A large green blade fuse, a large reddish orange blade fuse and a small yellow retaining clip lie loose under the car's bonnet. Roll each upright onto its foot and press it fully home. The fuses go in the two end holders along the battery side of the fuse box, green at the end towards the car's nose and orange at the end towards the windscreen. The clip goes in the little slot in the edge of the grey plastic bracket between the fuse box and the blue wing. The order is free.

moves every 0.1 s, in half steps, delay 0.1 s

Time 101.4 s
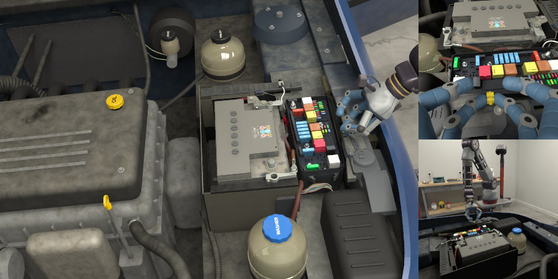C546 R561715461430571501501501600037t518473631i518527631m482514648r482492646e616578444

R498500501502498499500
R496500501503498500500
R494500499
R498502497504500505500
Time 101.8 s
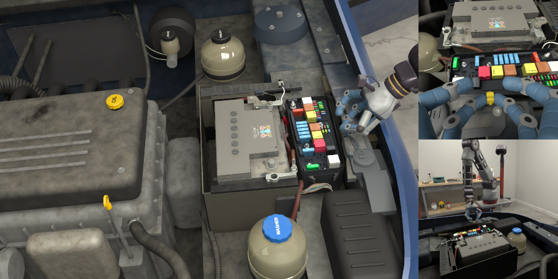C546 R561715461430571501501499600037t518473631i518527631m482514648r482491646e615578444

R500502497505500509500
R503502498506500511500
R503502498506500511500
R505502496505500509500
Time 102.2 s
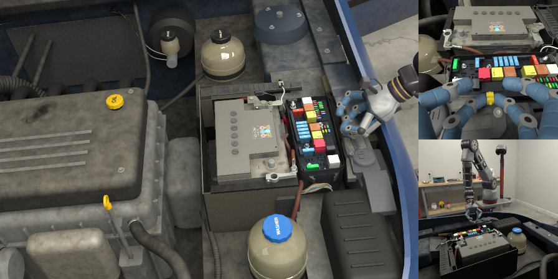C546 R561715460426567503501496600037t518473631i518527631m482514648r482492646e615580446

R505502496503500508500
hold
R502500499501500502500
hold
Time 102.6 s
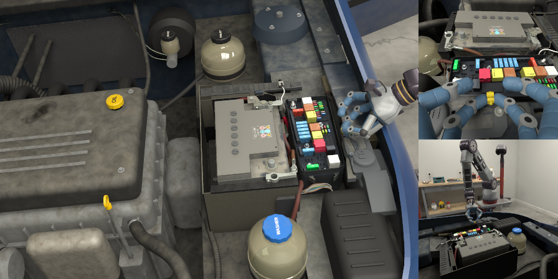C546 R561715460423564505501493600037t518473631i518527631m482515648r482492646e615581449

hold
R500502500
hold
hold
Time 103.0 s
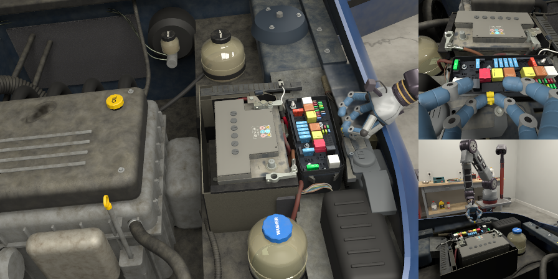C546 R562715460423563505501493600037t518473631i518527631m482515648r482492646e615581449

R501500502498500501500
R500500503496500501500
R500500503493500501500
R500500503494500499500
